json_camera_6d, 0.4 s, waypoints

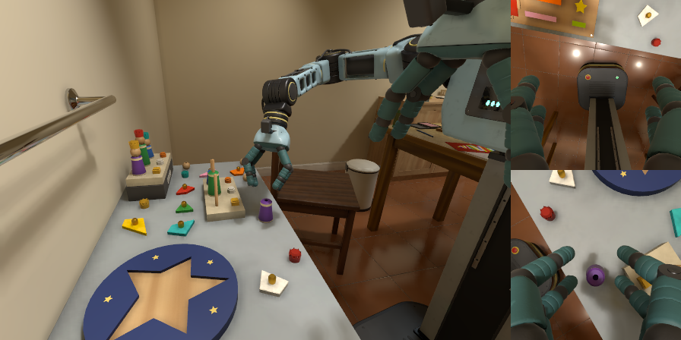R 23 29 590, -17 98 -10, -95 -13 27, 42, tips 19 -29 131, 19 30 131, -19 29 131, -19 -29 131. L 188 -25 248, -1 92 39, -39 -37 84, 112, tips 19 66 131, 19 -66 131, -19 -66 131, -19 66 131. Base. Camera 368, 2 -92 -39
{"right": {"position": [0.023, 0.029, 0.590], "rotation": [-0.248, -0.138, -0.959, -0.954, -0.135, 0.267], "gripper": 0.042, "thumb": [0.019, -0.029, 0.131], "index": [0.019, 0.030, 0.131], "middle": [-0.019, 0.029, 0.131], "ring": [-0.019, -0.029, 0.131]}, "left": {"position": [0.188, -0.025, 0.248], "rotation": [-0.920, 0.141, -0.367, -0.393, -0.366, 0.844], "gripper": 0.112, "thumb": [0.019, 0.066, 0.131], "index": [0.019, -0.066, 0.131], "middle": [-0.019, -0.066, 0.131], "ring": [-0.019, 0.066, 0.131]}, "base": [0.000, 0.000, 0.000]}

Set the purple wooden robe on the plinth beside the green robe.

{"right": {"position": [0.023, 0.073, 0.609], "rotation": [-0.247, -0.137, -0.959, -0.955, -0.133, 0.265], "gripper": 0.042, "thumb": [0.019, -0.029, 0.131], "index": [0.019, 0.030, 0.131], "middle": [-0.019, 0.030, 0.132], "ring": [-0.019, -0.029, 0.131]}, "left": {"position": [0.188, -0.025, 0.248], "rotation": [-0.920, 0.141, -0.367, -0.393, -0.365, 0.844], "gripper": 0.112, "thumb": [0.019, 0.066, 0.131], "index": [0.019, -0.066, 0.131], "middle": [-0.019, -0.066, 0.131], "ring": [-0.019, 0.066, 0.131]}, "base": [0.000, 0.000, 0.000]}
